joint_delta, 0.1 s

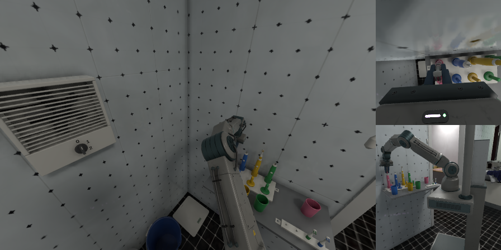R joints -26 53 -54 71 40 56 5, 746 -54 193, 30 -17 -94, -49 -87 0, 14. Torso joints 516. Base. Camera 13 164 734, 86 13 -48, 15 -99 0

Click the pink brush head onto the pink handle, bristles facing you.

R502509508507505487497493 B500500500
